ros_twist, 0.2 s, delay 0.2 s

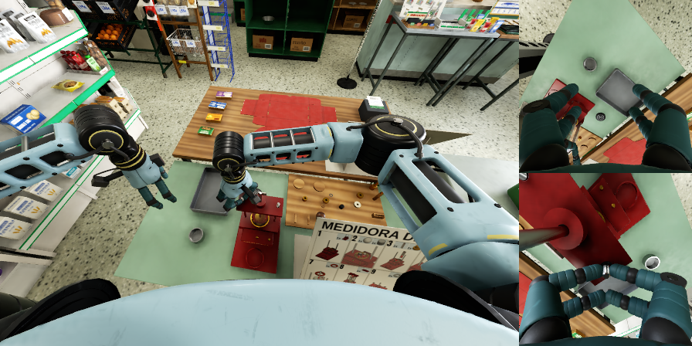R 361 59 227, -1 0 -100, -67 75 1, 5, tips 19 -9 109, 19 12 109, -19 6 108, -19 -7 108. L 359 270 296, 0 0 -100, 87 50 0, 72, tips 19 44 131, 19 -44 131, -19 -44 131, -19 44 131. Base. Camera 124 0 729, 55 -1 -84, -2 -100 0

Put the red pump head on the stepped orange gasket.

right_twist: {linear: {x: 0.000, y: 0.000, z: 0.000}, angular: {x: 0.00, y: 0.00, z: 0.00}}
right_gripper: {position: 0.012}
right_thumb: {thumb_x: 0.000, thumb_y: -0.018, thumb_z: 0.000}
right_index: {index_x: 0.000, index_y: 0.029, index_z: -0.001}
right_middle: {middle_x: 0.000, middle_y: 0.017, middle_z: 0.001}
right_ring: {ring_x: 0.000, ring_y: -0.031, ring_z: 0.001}
left_twist: {linear: {x: 0.000, y: 0.000, z: 0.000}, angular: {x: 0.00, y: 0.00, z: 0.00}}
left_gripper: {position: 0.072}
left_thumb: {thumb_x: 0.000, thumb_y: 0.000, thumb_z: 0.000}
left_index: {index_x: 0.000, index_y: 0.000, index_z: 0.000}
left_middle: {middle_x: 0.000, middle_y: 0.000, middle_z: 0.000}
left_ring: {ring_x: 0.000, ring_y: 0.000, ring_z: 0.000}
cmd_vel: {linear: {x: 0.000, y: 0.000}, angular: {z: 0.00}}
